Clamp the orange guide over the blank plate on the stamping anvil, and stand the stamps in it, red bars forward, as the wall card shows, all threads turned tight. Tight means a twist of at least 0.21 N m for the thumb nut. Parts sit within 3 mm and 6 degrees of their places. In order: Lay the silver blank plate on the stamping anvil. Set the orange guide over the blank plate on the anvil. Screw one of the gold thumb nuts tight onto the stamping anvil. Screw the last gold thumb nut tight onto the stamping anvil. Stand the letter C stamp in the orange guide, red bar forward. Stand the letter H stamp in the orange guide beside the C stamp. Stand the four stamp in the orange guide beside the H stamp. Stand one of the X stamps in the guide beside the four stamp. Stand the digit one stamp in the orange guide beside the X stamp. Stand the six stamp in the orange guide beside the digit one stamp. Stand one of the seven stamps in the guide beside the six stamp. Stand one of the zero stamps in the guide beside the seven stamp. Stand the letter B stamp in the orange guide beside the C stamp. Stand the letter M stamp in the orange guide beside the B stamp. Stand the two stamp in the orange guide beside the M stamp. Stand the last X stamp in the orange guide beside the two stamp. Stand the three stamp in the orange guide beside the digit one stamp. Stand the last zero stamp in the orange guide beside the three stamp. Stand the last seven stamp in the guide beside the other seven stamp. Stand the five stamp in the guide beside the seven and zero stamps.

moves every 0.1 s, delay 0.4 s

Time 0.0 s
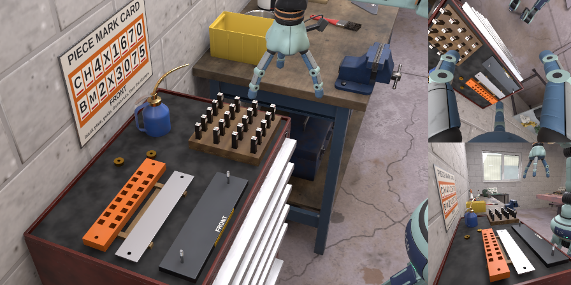C539 R538651489500600500501500400142t500418647i571541647m429541647e621604473

hold
B503502497
B511505490
B522510480
B533516470
B543520462
B551523456
B556525451
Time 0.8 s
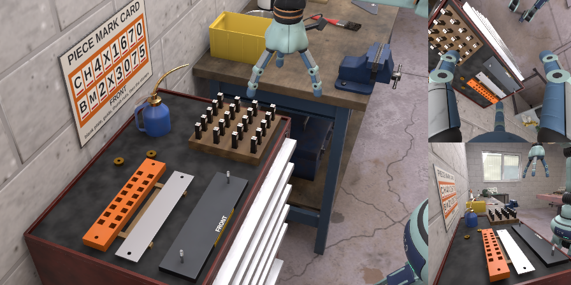C539 R536650490500600500499500400142t500418647i571541647m429541647e619604472

B558526448
B559526447
B557525449
B553523453
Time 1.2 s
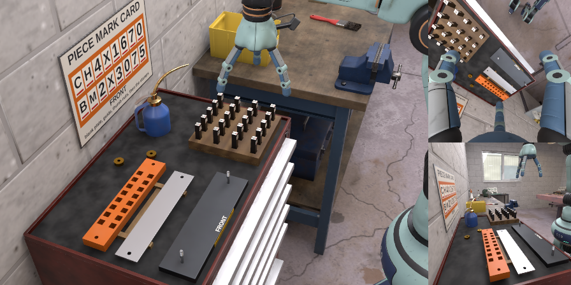C539 R519650493500600500487500401142t500418647i571541647m429541647e602604467

B547521458
B540518464
B530514472
B519509482
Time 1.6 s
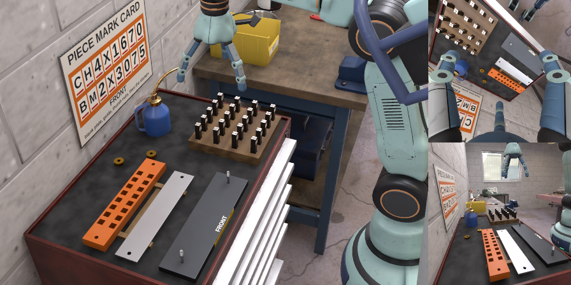C539 R498651502500600500472500404142t500418647i571541647m429541647e576604463

B508504492
hold
hold
hold
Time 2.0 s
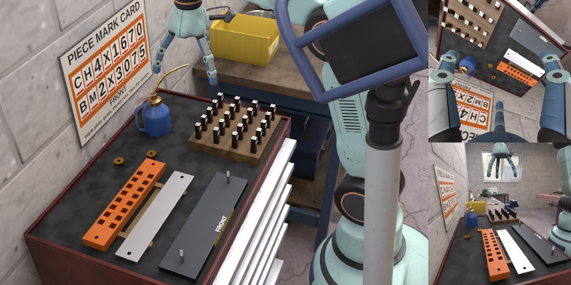C539 R485651509500600500462500407142t500418647i571541647m429541647e558604462

hold
hold
hold
hold
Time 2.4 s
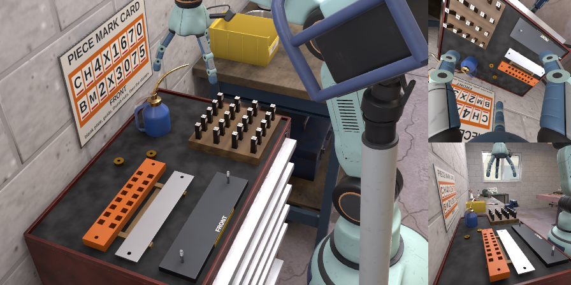C539 R486650510500600500462500408142t500418647i571541647m429541647e556604462

R496505493500505500500t500509500i492495500m508495500
R490512484500511500500t500512500i490494500m510494500
R484521473500518500500t500511500i490495500m510495500
R479528465500527500500t500508499i491495499m509495499
R475537458499537500500t500506500i491495500m509495500
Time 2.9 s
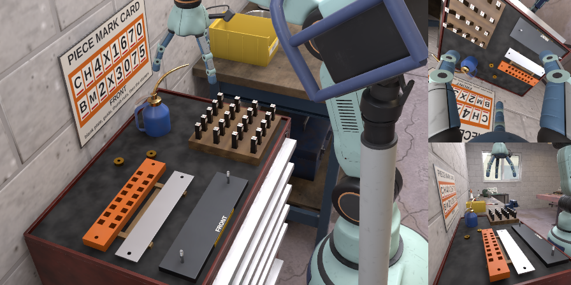C539 R485651510500600500461500408142t500418647i571541647m429541647e556604462

R473545454499544500500t500505500i491494500m509494500
R473550454499548500500t500506500i490494500m510494500
R474552456499550501500t500507500i492495500m508495500
R476556459500549501500t500508500i496498500m504498500
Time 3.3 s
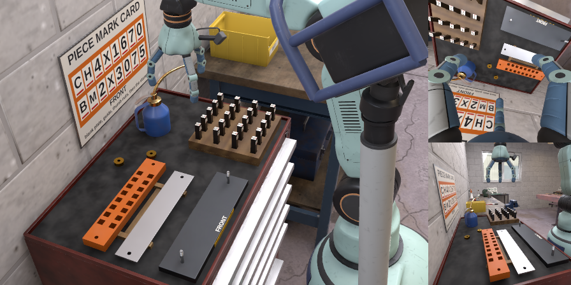C539 R479659499500600500438500422121t500431647i559534647m441534647e556604460

R478558462500545500500t500508500i497499500m503499500
R482558470499536500500t500499500i496498500m504498500
R488554480499525501500t500507500i484491498m516491498
R494546489499513501500t500503500i500499500m500499500
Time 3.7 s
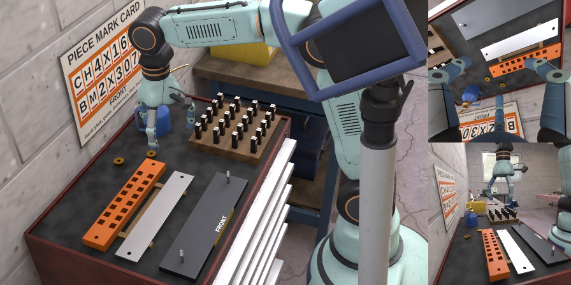C539 R468680479501600499402501481098t500439647i548527647m452527647e551605458

R497536495499504501500i499499500m501499500
R499526498i508504501m492504501
R500516500i504503500m496503500
R500508500
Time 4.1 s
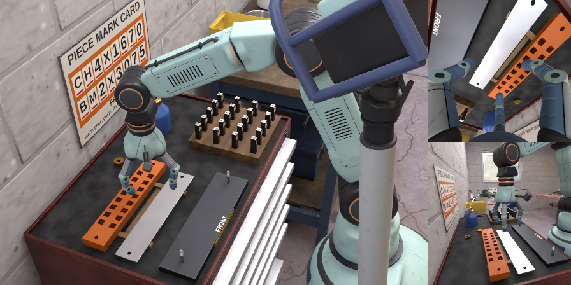C539 R461705466501600500406501535086t500444647i542524647m458524647e540610457

hold
hold
hold
hold
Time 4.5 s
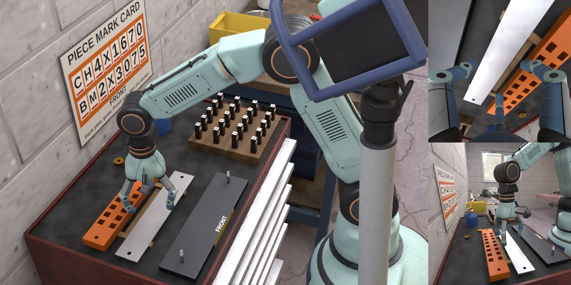C539 R460717464501600499408501538086t500448647i544525647m456525647e535612457

R501506501501500500500
R501512501501501501500
R501516501
R501517501
R500514500
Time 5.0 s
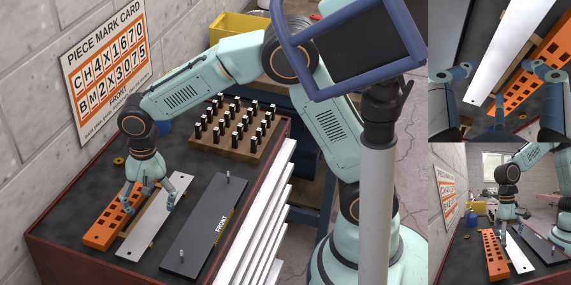C539 R460718464500600499408501538088t500448647i545526647m455526647e535612457

R500509500
R500504500
hold
hold
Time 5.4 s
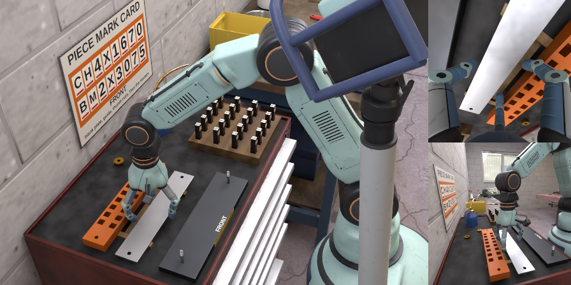C539 R460725465500600499408500539088t500448647i545526647m455526647e533614458

Rt500511500i491495500m509495500
Rt500515500i489494500m511494500
hold
Rt500518498i492494499m509493499
Rt500523496i490490499m511489499
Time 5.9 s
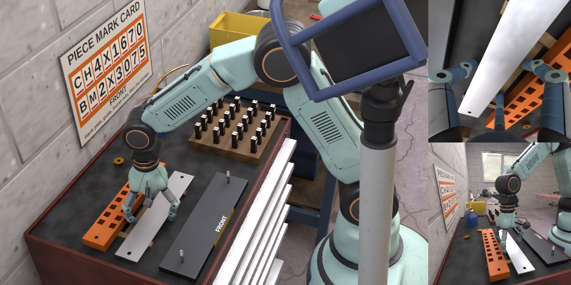C539 R460726465500600500408500539088t500448647i545526647m455526647e532614458

Rt500525494i489487498m511486498
Rt500525493i490483497m510483497
Rt500525493i491481496m509481496
Rt500526493
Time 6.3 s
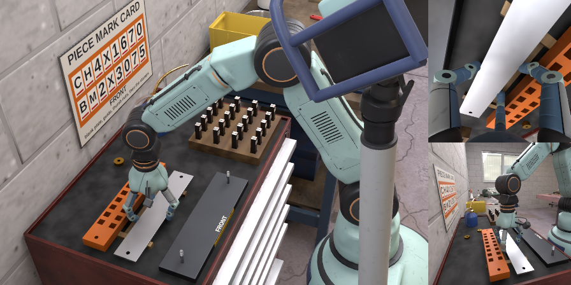C539 R460726465500600500408500539072t500456648i537525647m463525647e532614458

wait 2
R500491500
R501481500
R504471499
R509467498
R523473494
R538483491500499500500
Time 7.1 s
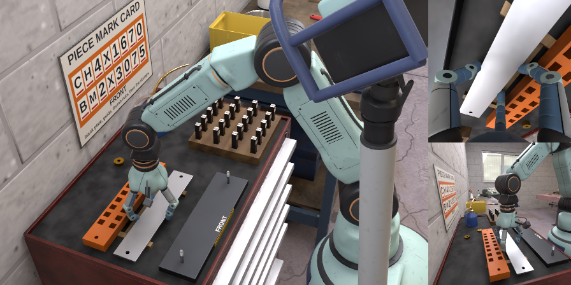C539 R460725465500600500408500539070t500456648i536524647m465524647e532614458

R546492489
R547497488499500500500
R541499490
R534500492
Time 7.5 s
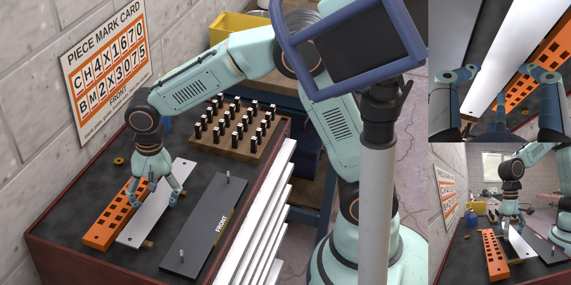C539 R465713464499600500408500539070t500456648i536524647m465524647e542609456

R523501495
R513502497
R506501498
hold
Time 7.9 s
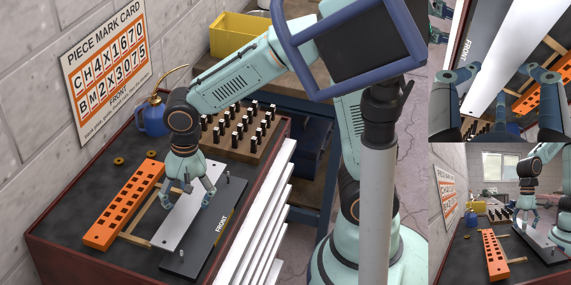C539 R486711459498600499408499538070t500456648i536524647m465524647e562602454

hold
hold
hold
R500500501499500499500
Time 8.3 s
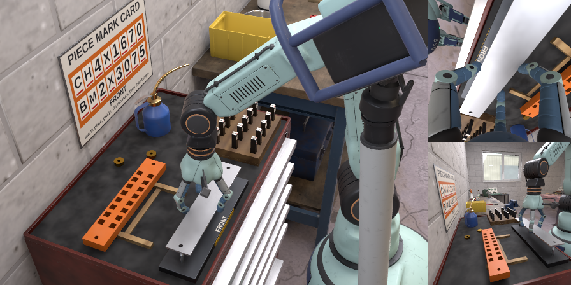C539 R492712458499600499408499538070t500456648i536524647m465524647e565601454

R500501501
R500504501
R500507500
R500509500
R500508500
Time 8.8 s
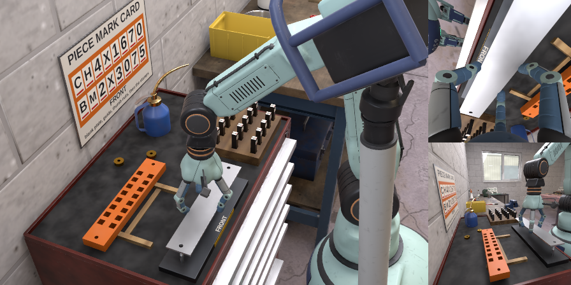C539 R492712458500600498408500538070t500456648i536524647m465524647e564601454

R500504500
hold
hold
hold
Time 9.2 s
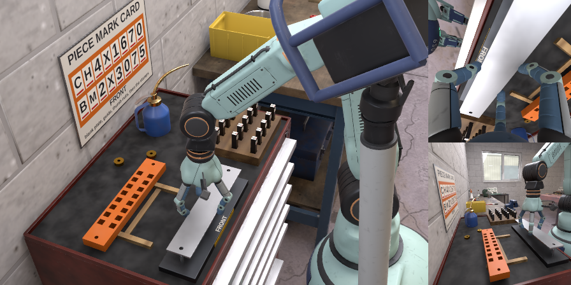C539 R492715458500600498408501538070t500456648i536524647m465524647e562602454

hold
R500500500499500500500
R500502501498500501500
R500504501
R501504500
hold
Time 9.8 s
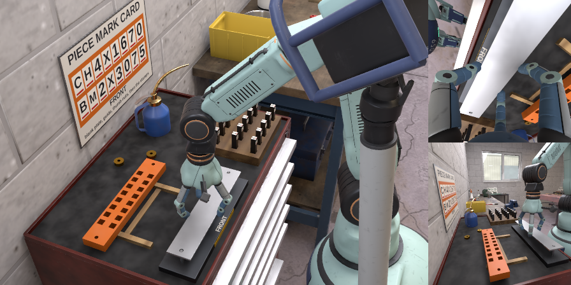C539 R492716458500600498408500538070t500456648i535524647m465524647e562602454

hold
R500500500
hold
hold
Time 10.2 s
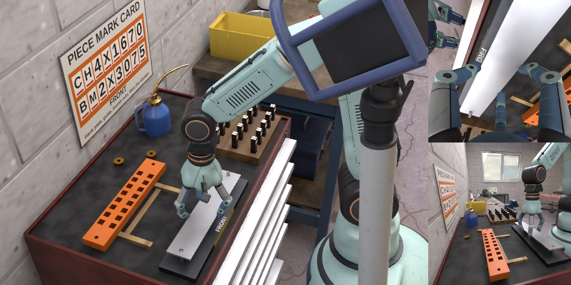C539 R492717458499600496408500538070t500456648i535524647m465524647e561602454

hold
R500500500502500499500
R500501499504500498500
R500502499
R500502500
R500501500
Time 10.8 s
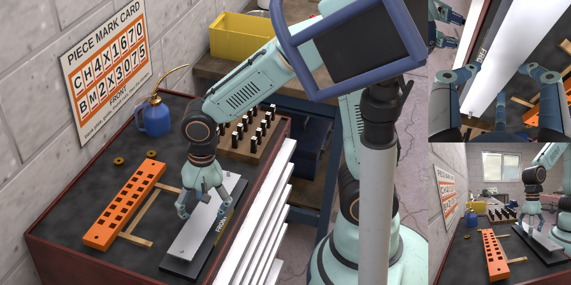C539 R492718458499600497408500538070t500456648i535524647m465524647e561602454

R500500500
hold
hold
hold
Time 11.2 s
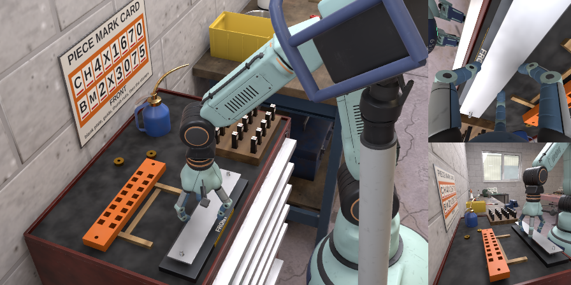C539 R492719458500600500408501538070t500456648i535524647m465524647e560602454

R500502500
R500505500499500500500
R500507500
R500506500
R500505500500500501500
R500504500
R501502500
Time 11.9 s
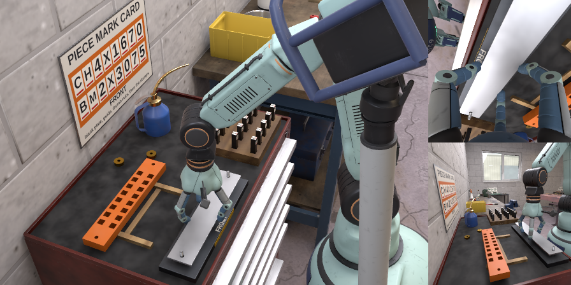C539 R492720458500600499408501538070t500456648i535524647m465524647e558603454

Rt500508498i498495499m501494499
Rt500514497i497491499m502490499
Rt500520495i496487498m502486498
R500501500t500518497i494493499m505492499
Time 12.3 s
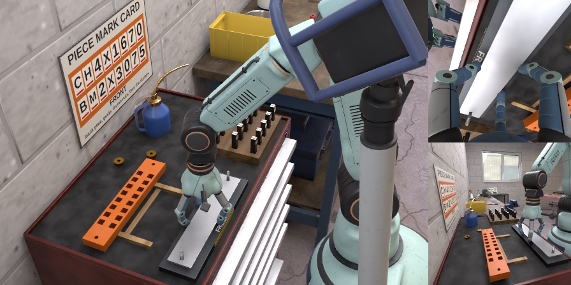C539 R491722458499600499408500538070t500456648i535524647m465524647e557603455

R499501501t500506500i499496500m501496500
R498501501t500498500i501501500m499501500
Rt500496500i503501500m497502500
R499500501t500495500i505503500m495503500
R499492501t500490499i512505499m487506500
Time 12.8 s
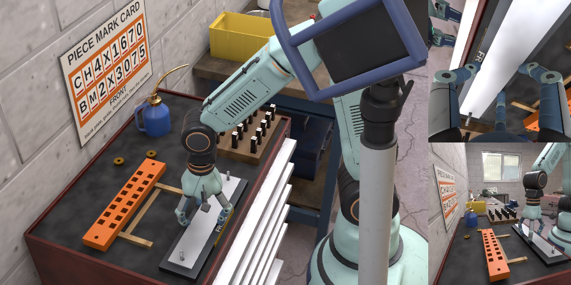C539 R491723458499600499408500538071t500456647i536524647m465524647e557603455

R497484501t500493499i510503499m486505500
R486483504t500496499m492501500
R472487509i502500500m498499500
R458493513i500499500
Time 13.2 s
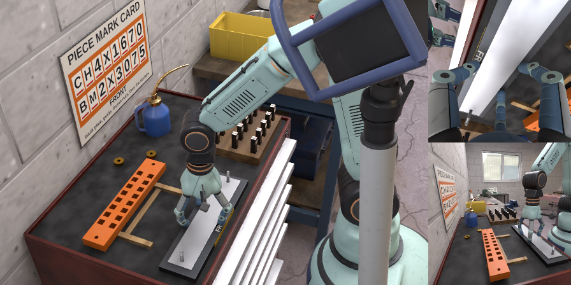C539 R491722458500600499408500538079t500451648i539526647m462526647e558603455

R450498515m501499500
R448500516
R448501517
R448501516
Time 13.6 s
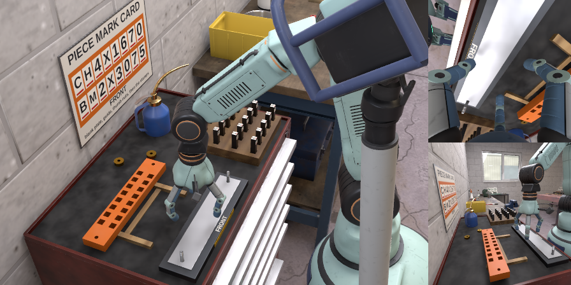C539 R483716461500600499408500538095t500445647i547528646m452528647e552605455

R451501515501500500500
R458501513
R467503510
R478505507
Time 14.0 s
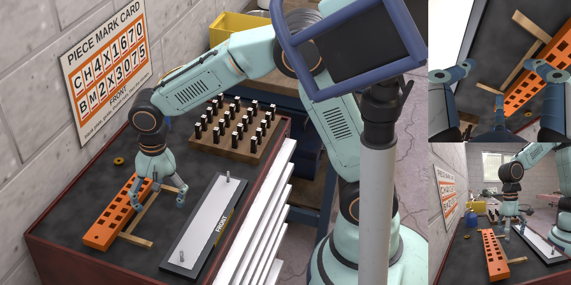C539 R463715466500600499408501538094t500445647i547527646m452528647e538611458

R488505504
R495503501
R499501500500500501500
hold
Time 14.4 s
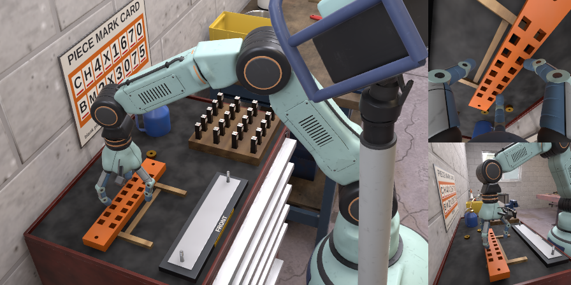C539 R444716472501600499408501538094t500445647i547527646m452528647e523621460

hold
hold
R500508501
R500516501501500501500
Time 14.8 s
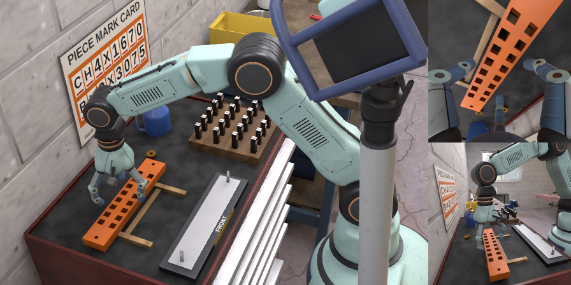C539 R441718472500600499408501538094t500445647i547527646m452528647e520623461

R500517500
R500513500
R500507500
hold
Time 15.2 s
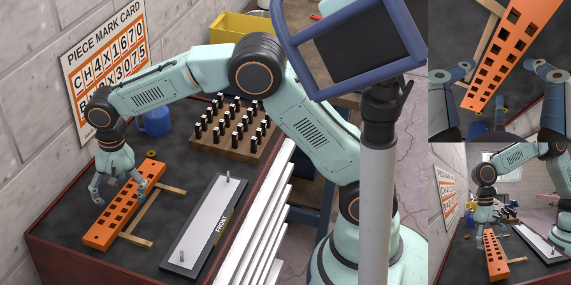C539 R441719473500600499408500538094t500445647i547527646m452528647e520623461

R500500500
hold
Rt500512500i492495500m509495500
Rt500519500i488493500m513492500
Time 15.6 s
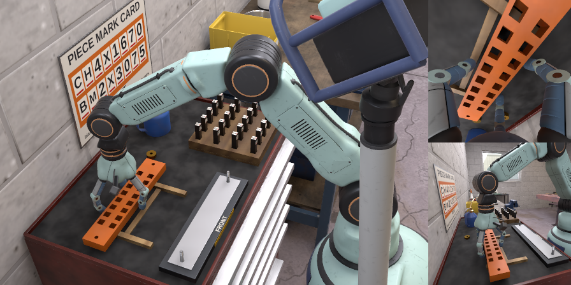C539 R441725473499600500408499538094t500445647i547527646m452528647e519625461

Ri488493500
Rt500519499m508495500
Rt500522497i490492500m510492499
Rt500524494i490490499m511489498
Rt500525494i491486499m511485497
Ri491482497m509482497
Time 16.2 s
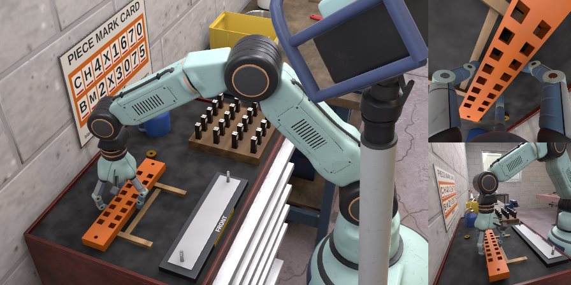C539 R441725473499600500408499538075t500454647i539524647m461524647e519625461

Rt500525493
Ri491481497m509481497
hold
hold
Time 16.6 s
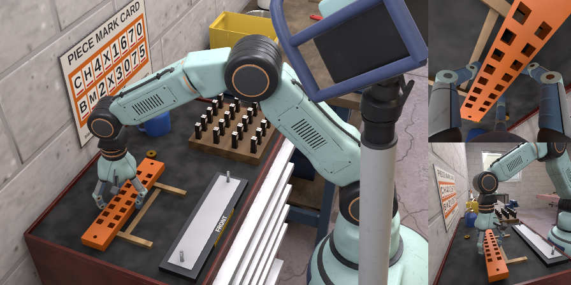C539 R441724473499600500408499538072t500457648i536525647m464525647e519625461

R500492500
R501483500
R506471498
R513463496
R525467492
R537479488499500500500
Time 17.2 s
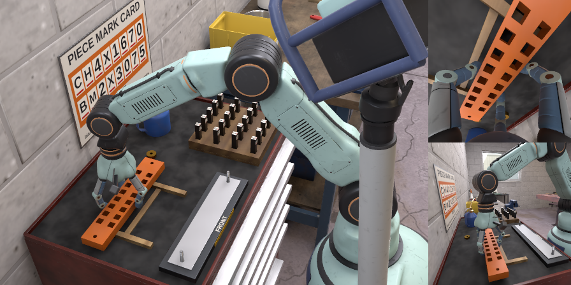C539 R441722473499600500408499538071t500456648i536524648m464524647e520624461

R545489486
R549495485499500499500
R548497484
R548497484499500499500
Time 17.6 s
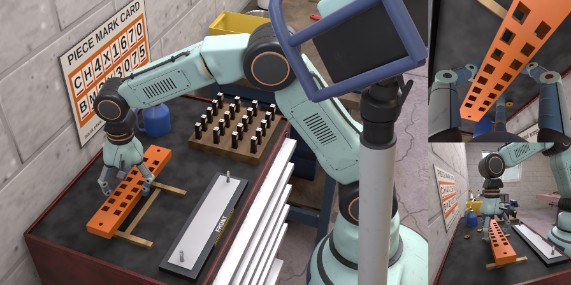C539 R449711471499600500408499538071t500456648i536524648m464524647e527617460

R547497486
R544498487499500499500
R536498488
R529498490
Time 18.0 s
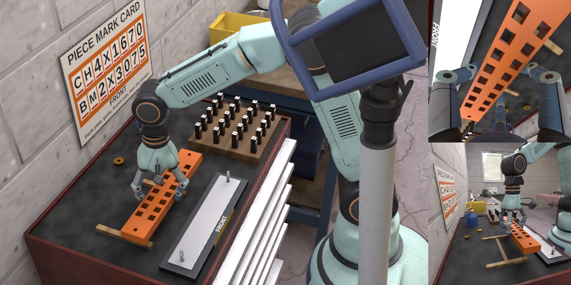C539 R469709464498600499408499538071t500456648i536524648m464524647e545607457

R519499494
R511500497
R505499499
hold
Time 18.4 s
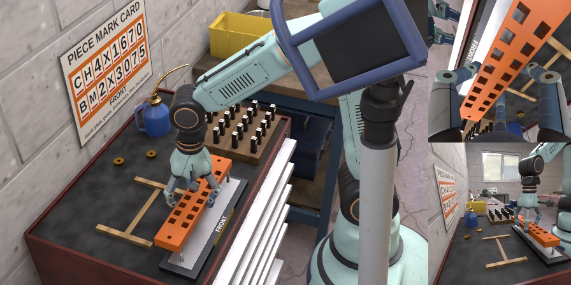C539 R489709459498600499408499538071t500456648i536524648m464524647e564602454

hold
hold
hold
hold
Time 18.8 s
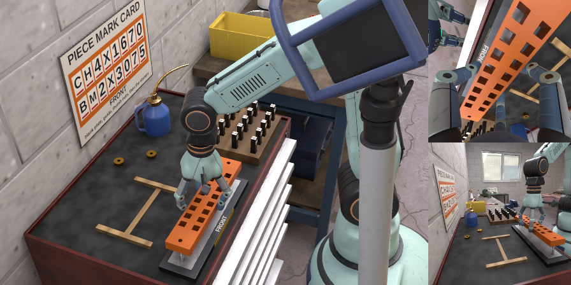C539 R492710458499600498408500538071t500456648i536524648m464524647e566601454

R500499500
R500502500
R501505500
R501506500
R500505500
R500502500
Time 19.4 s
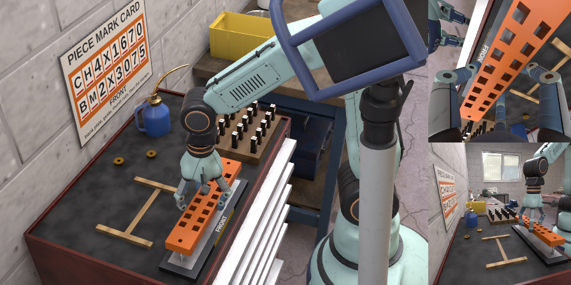C539 R492711458499600498408500538071t500456648i536524648m464524647e566601454

hold
hold
hold
hold
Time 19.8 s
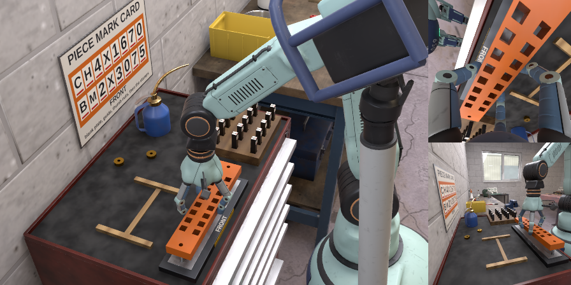C539 R492714458499600498408500538071t500456648i536524648m464524647e564602454

R500499500499500501500
R500500500498499502500
R501502500
R501503500
hold
R500499500
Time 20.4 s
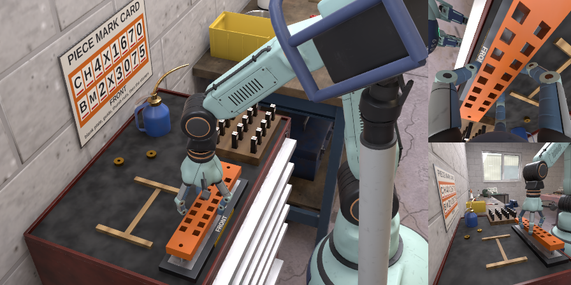C539 R492714458498600498408499538071t500456648i536524648m464524647e564602454

hold
hold
hold
R500498499502500499500
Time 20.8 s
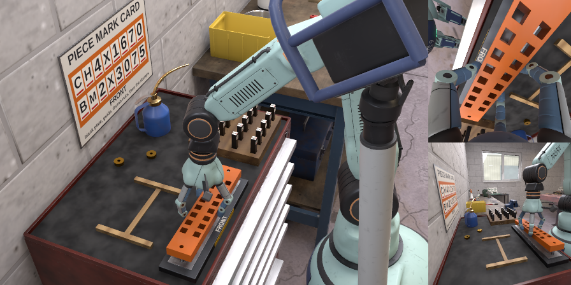C539 R492716458497600496407499538071t500456648i536524648m464524647e563602454

R499499499503500498500
R499500500
R500500500501499499500
hold
hold
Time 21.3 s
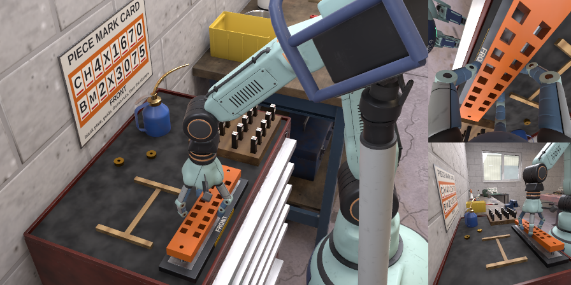C539 R492716458498600498407499538071t500456648i536524648m464524648e562602454

R500498500
hold
hold
R500501500
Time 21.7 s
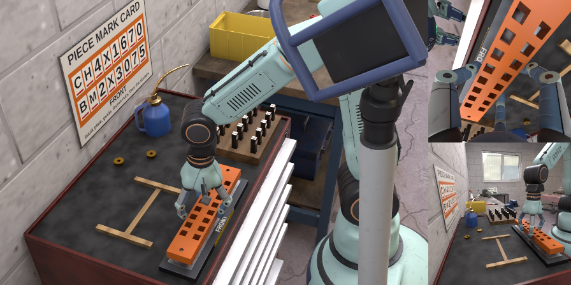C539 R491717458499600500407499537071t500456648i536524648m464524648e561602454

R500504500
R500505500
R500505500
R500505500
R500503500
hold
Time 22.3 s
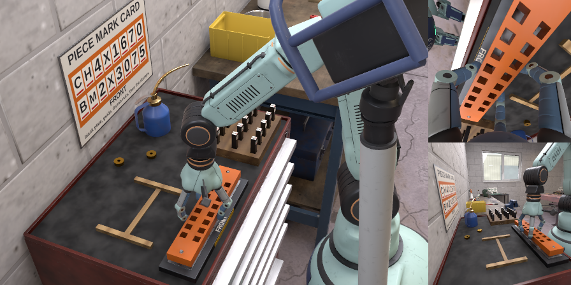C539 R491719458499600500407499537071t500456648i536524648m463524647e560602454

R501499500
hold
hold
R499502501500500500500t500505499i499498499m501498499
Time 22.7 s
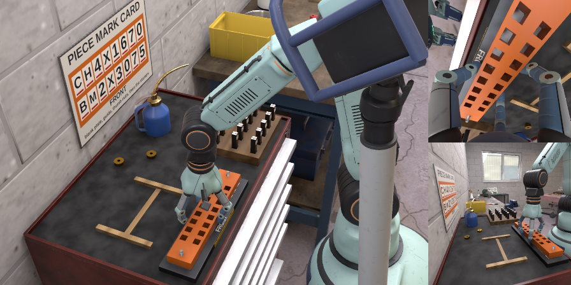C539 R491721458499600500407499537071t500456648i536524648m463523648e559603454

R498502501t500499500i499500500m500500501
R498501501t500498500i502501500m498501500
R499500501t500497500i504502500m496502500
R499495500t500492499i511505499m491504499
R500489500t500491499i511504499m491504499
R500484500t500494499i508502499m493502499
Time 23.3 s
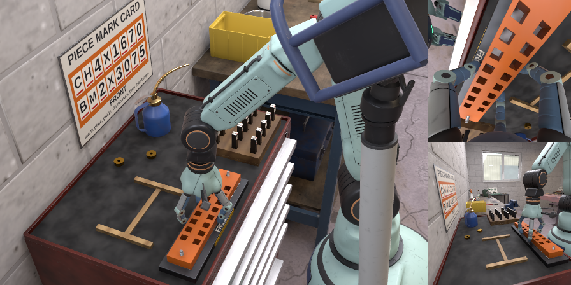C539 R491721458499600500407499537074t500453648i536524648m463524648e558603454

R500484500t500499500
R500490500
Ri500499500
Rt500501500
